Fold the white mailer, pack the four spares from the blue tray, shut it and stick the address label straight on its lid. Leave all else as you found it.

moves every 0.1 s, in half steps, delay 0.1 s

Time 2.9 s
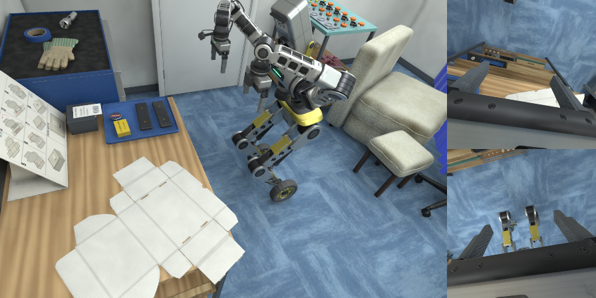C547 R510672538500600500462500592110e520630608 L543661458500600500538500408110e611625444

hold
R500494500 L500494500
R500482500e500482500 L500482500e500482500
R500466500e500464500 L500466500e500464500
R500454500e500456500 L500454500e500456500
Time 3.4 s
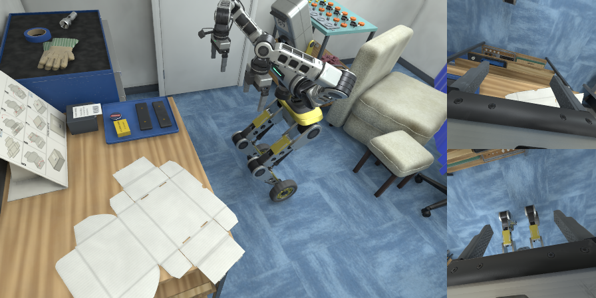C547 R510669538500600500462500592110e520628608 L543658458500600500538500407110e611624444

R500448500e502456498 L500448500e498456502
R500454500e500458498 L500454500e500458502
R500460500e500460500 L500460500e500460500
R500466500e498462502 L500466500e500462498
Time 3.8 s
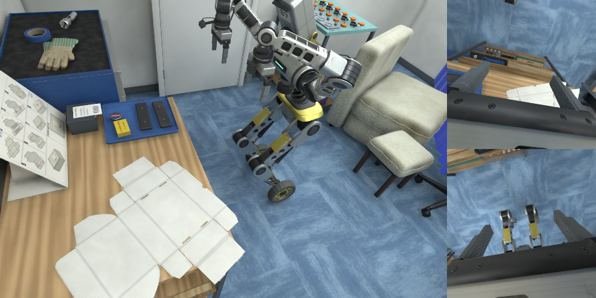C547 R510659538500600500462500592110e521618608 L543648458500600500538500407110e611614445

R500478500e498468502 L500478500e502468496
hold
hold
hold
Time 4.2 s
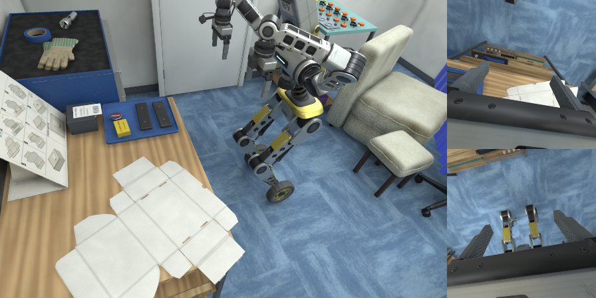C547 R510655538500600500462500592110e520612608 L543644458500600500538500407110e611608444

hold
hold
B500500502
B501500509
B502500520
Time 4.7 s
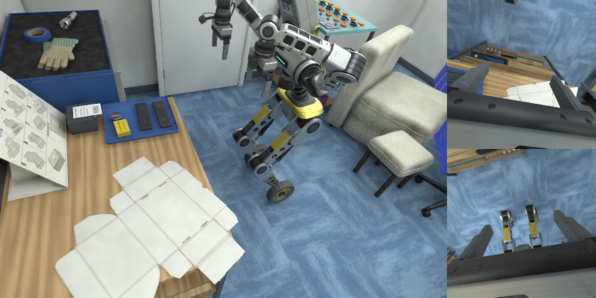C547 R510655537500600500462500592110e520612608 L543644458500600500538500408110e612608444

R500500498 B502500531
B503500541
L502500498 B504500549
B505500557
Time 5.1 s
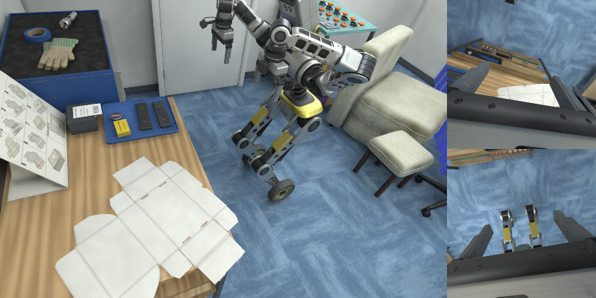C547 R511655526500600500452500588110e515612599 L553644451500600500548500412110e620608444

R500500498 B505500564
L502500500 B506501570
B506501574
B506501577
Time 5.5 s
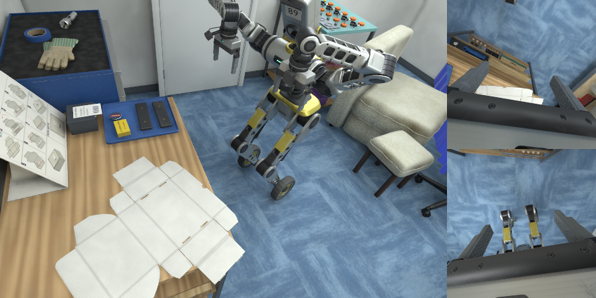C547 R517655506500600500435500576110e506612579 L573644440500600500564500423110e639608447

B506500578
B506500578
B506500577
B506501575
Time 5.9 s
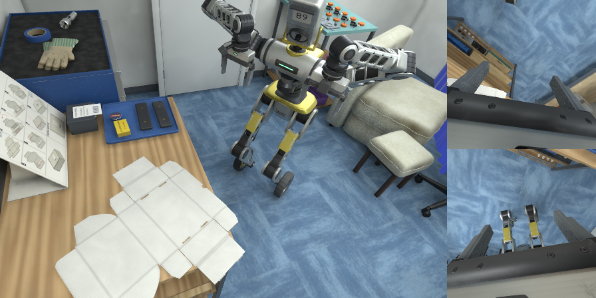C547 R528655484500600500419500559110e500612552 L598644434500600500581500441110e661608456

B506501571
B506500565
B505500558
B504500550
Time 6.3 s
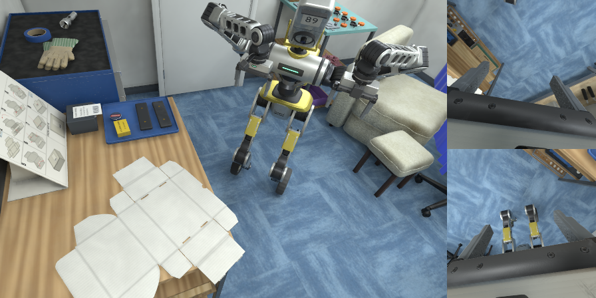C547 R543655467500600500409500541110e501612527 L622644432500600500591500459110e679608468

B503500542
B502500533
R498500502 L498500500 B502500522
L498500500 B501500511
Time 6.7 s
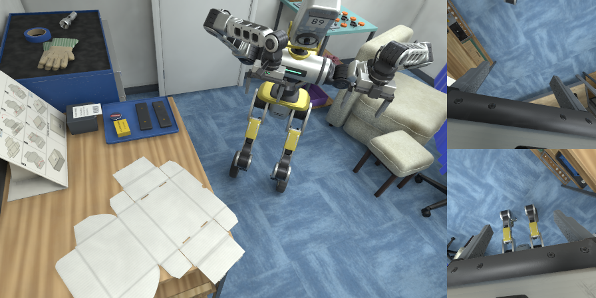C547 R552655459500600500404500529110e504612513 L635644434500600500595500470110e688608477

L496500499 B503500503
B509500500
B519500500
R498502498 B529500500
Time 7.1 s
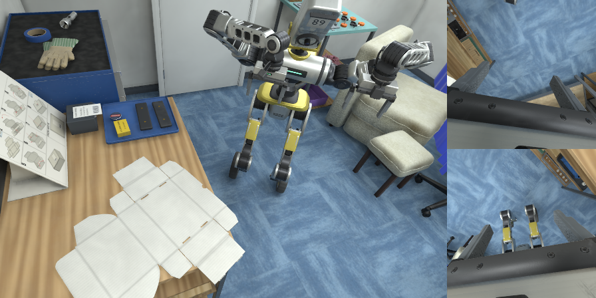C547 R552655457500600500404500528110e504612509 L635644432500600500596500471110e689608477

B539500500
B547500499
B554500499
B559500500
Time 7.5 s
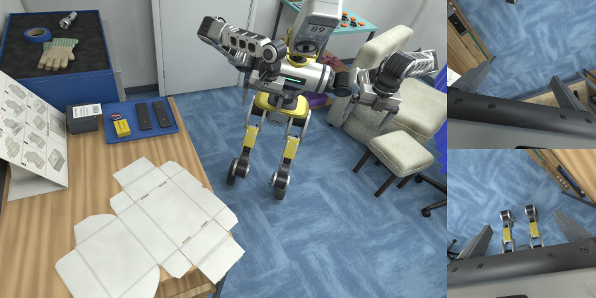C547 R547655439500600500404500529110e499612494 L629644415500600500596500471110e684608462

L500500498 B564500500
B566500499
B567500499
B567500500
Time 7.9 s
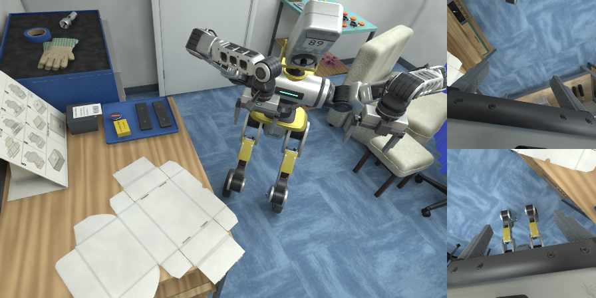C547 R538655412500600500404500529110e491612468 L621644387500600500596500471110e676608435

B566500500
B562500499
R500500500 B557500499
B551500500
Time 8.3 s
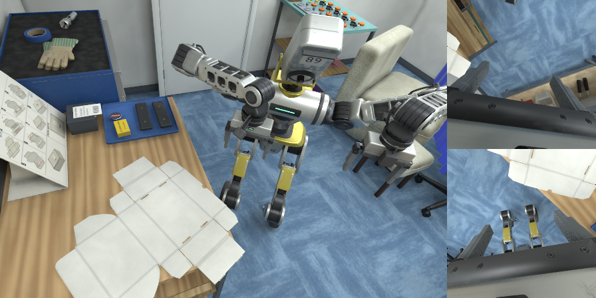C547 R530655385500600500404500529110e483612440 L613644360500600500596500471110e667608407

B544500500
B535500500
B525500499
B516500500
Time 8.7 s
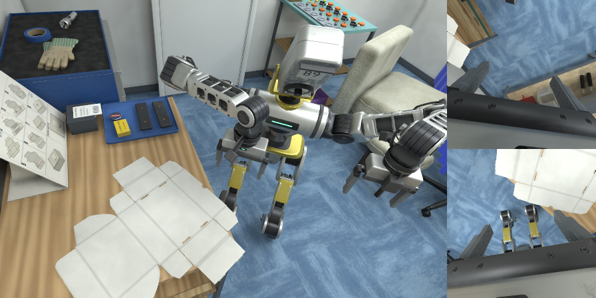C547 R525655368500600500404500529110e477612421 L607644343500600500596500471110e662608388

B507500499
B501500495
B500500486
B502500475
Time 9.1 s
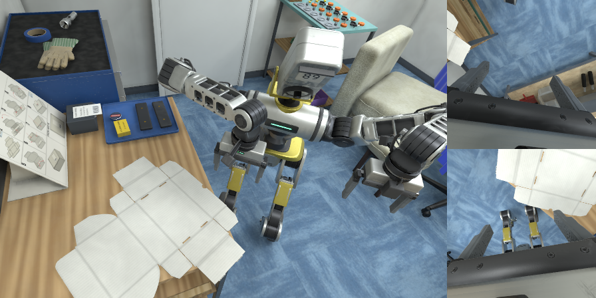C547 R523655366500600500405500530110e476612418 L605644340500600500595500470110e660608384

B503500465
R498500500 B504500456
L498500500 B505500448
B505500440
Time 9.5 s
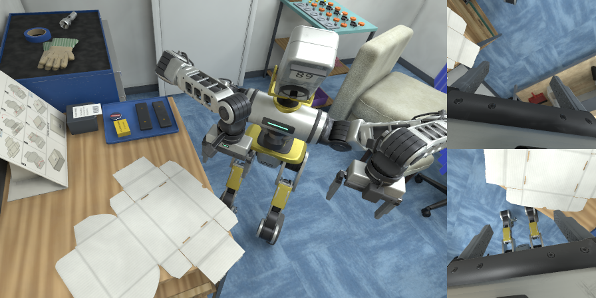C547 R515655370500600500408500539110e472612427 L594644337500600500592500461110e652608375

R498502500 B505499434
B506499429
L498500502 B506500425
R500500500 B506500422
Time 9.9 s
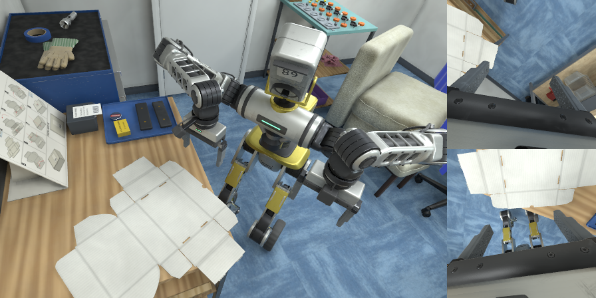C547 R496655384500600500419500559110e468612446 L566644333500600500581500441110e634608359

B506500421
B506499421
B506499422
B506500425
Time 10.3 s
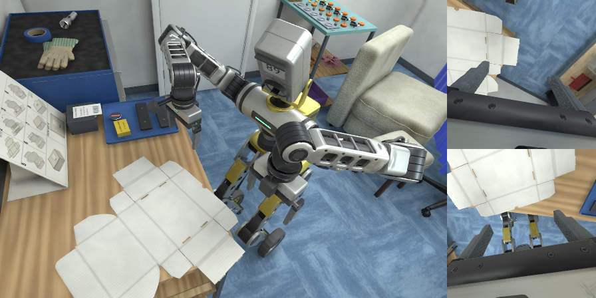C547 R481655402500600500435500576110e469612469 L536644336500600500564500423110e609608345

B506500429
B505500435
B504499441
L502498500 B504500449
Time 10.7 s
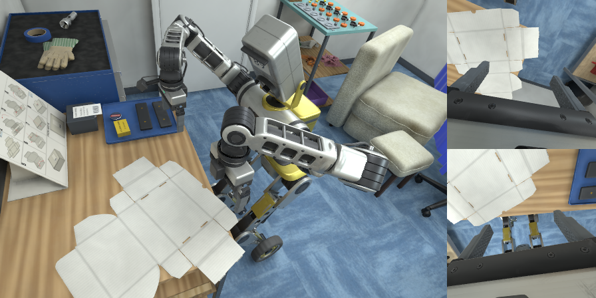C547 R472655421500600500453500588110e474612490 L512644345500600500547500412110e584608338

B504500457
R500500498 B503500466
B502500476
L502500498 B501500487
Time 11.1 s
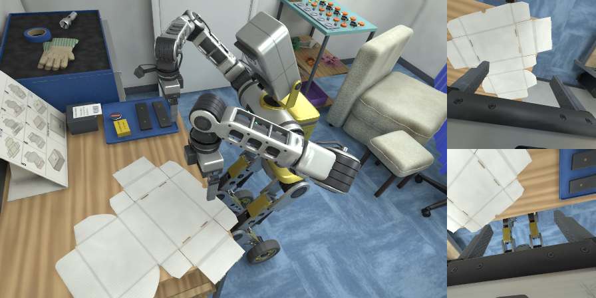C547 R468655432500600500464500593110e479612502 L499644352500600500536500407110e567608336

R501500496
hold
hold
hold
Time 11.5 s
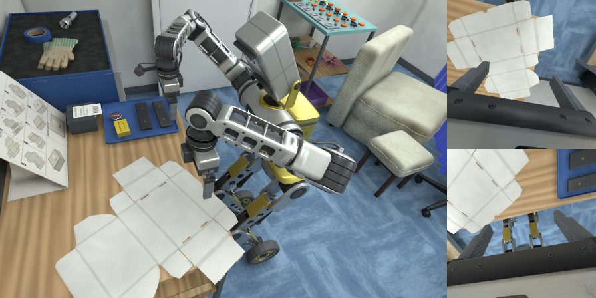C547 R468655433500600500465500594110e480612503 L498644352500600500534500406110e565608336

R512524487500516500500 L491516505504486499500e491510493
R521550474498532500460 L485530508508470497460e484520486
R524560467498536500500 L481538508510464497460
R526558469498536502500 L481536510512464500460e488520486
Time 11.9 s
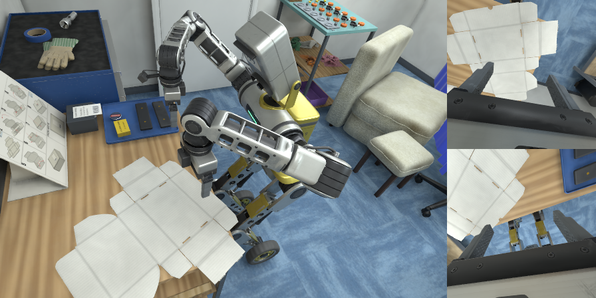C547 R471662429500600499480500598093e480613502 L495648353501600504548503412080e563610334

R528558469496536501500 L482536512512466500470e488524482
R526558469496536499500 L483536510510466497500
R524558469498536500500 L483536510510466497500
R526558471498536500500 L483536510510466497500
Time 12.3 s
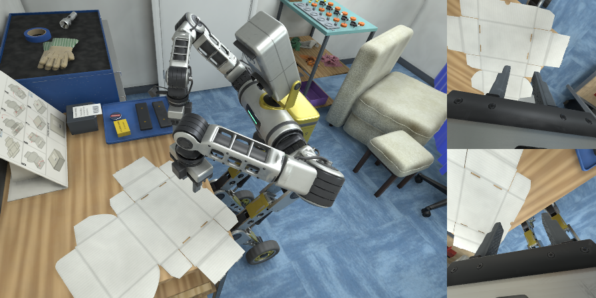C547 R476675423499600498508502600070e479613497 L491656356500599513569509428040e560614332

R526558469496536501500e505496464 L483536510510466499500
R526558469496536501500e505494460 L483536510510464499500e492524485
R526556469498536500500e506498456 L483536510512464498500
R524558469498538500500 L481536510512466498500
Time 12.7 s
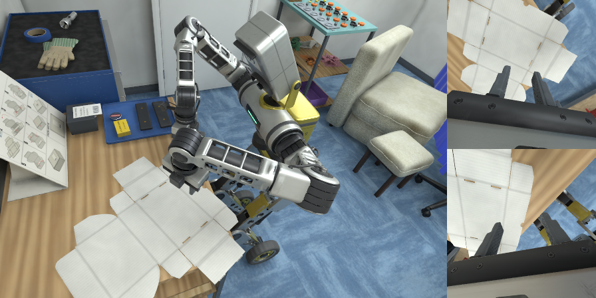C547 R482688416497600496534504594070e480612488 L487664358497598520586513450040e559618329

R526558471496538499500 L481536510510466499500e496520487
R526558471496536499500 L483536510510466499500e494528483
R524556473498536502500 L483536510510466497500
R519558474498532502500 L481536510510466497500
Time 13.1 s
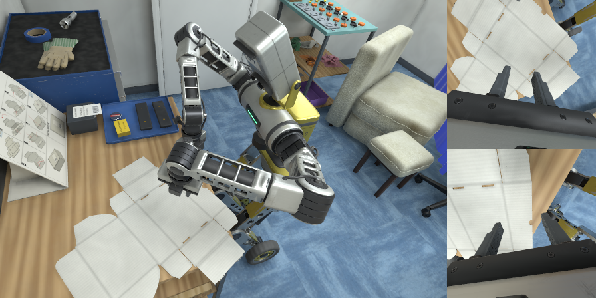C547 R487699410497600496556506582070e481613477 L484671360493596526595514472040e557623326

R519572478498520500500 L483534510510466499500
R516584482 L483536510512466500500
R512572487 L481536510512464500500e498524488
R507548493 L481536510510464497500e495524489
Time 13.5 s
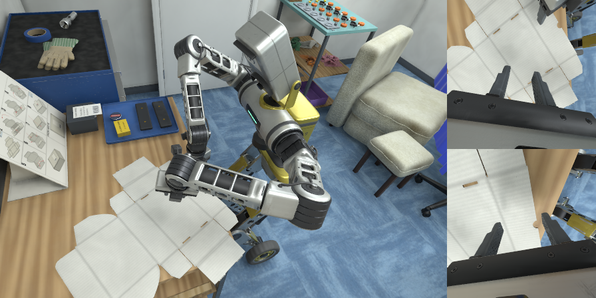C547 R492717405496600496569506572070e482618465 L479680362486594532599514502040e556626325

R502522498 L483534510510466497500e497516494
R500506500 L483536510510466499500
L483536510510466499500
L483536510510466497500e495520493
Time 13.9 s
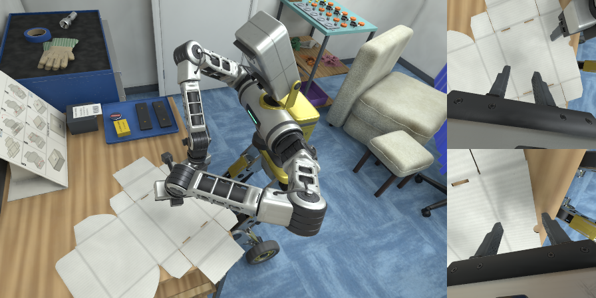C547 R492721404495600495569507572070e482621461 L475688365479591535595511529040e555630323

L482536512510466497500e495520493
L483534510510464499500e497514496
L483534510510464499500e495516495
L483534510510466497500e493520495
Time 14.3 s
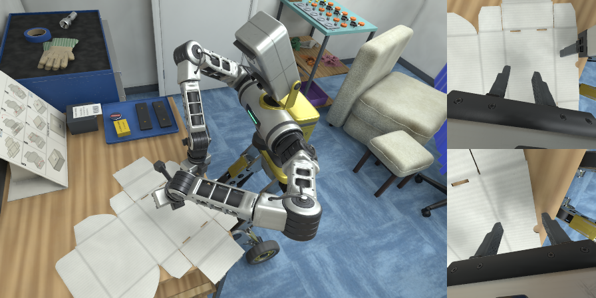C547 R492721404495600495569507572070e482621462 L471696367471589535584506554040e554634322

L483536510510468497500
L482542512510472499500
L478562517506482501500e469522504
L473578521e455538506
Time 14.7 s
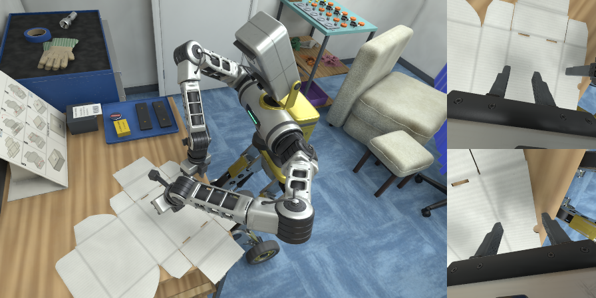C547 R492721405495600495569507572070e482621462 L467705370464587535570500572040e551637322

L478568517
L486544512
L495522507
hold
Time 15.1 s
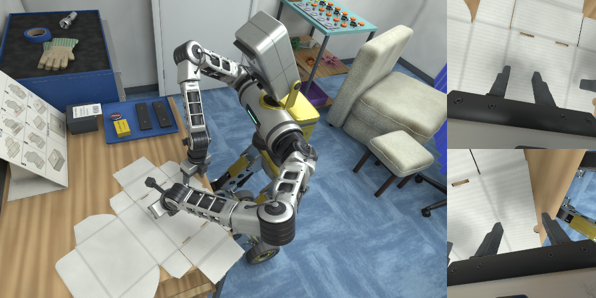C547 R492721404495600495569507572070e482621462 L463718373464587534569500573040e543643323

L500500500
hold
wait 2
R498514498 L500522500
R497528496 L500544500
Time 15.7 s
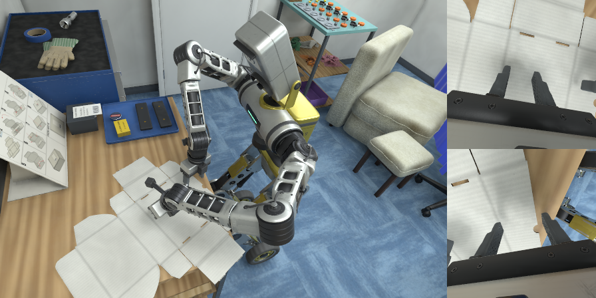C547 R492721404495600495569507572070e482621462 L463718373463587534569500573040e543644323

R497530496 L500554500
R497522496 L500548500
R487512488 L500530498
R478504479
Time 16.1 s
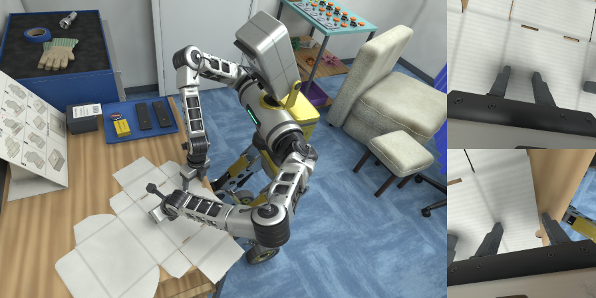C547 R492727404495600495569507572070e481624459 L463725373462586535569501573040e541647324

R478498479
R484490484e506490501 L504532499
R486480486
R486474486
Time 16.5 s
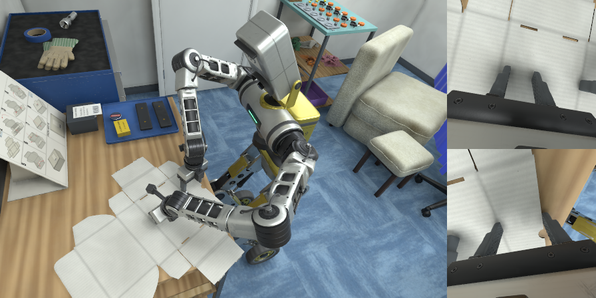C547 R490727402497600497568504573072e481626458 L463725373462586535569501573040e541648323

R484470484
R480466479
R477466477
R480472481494502503500
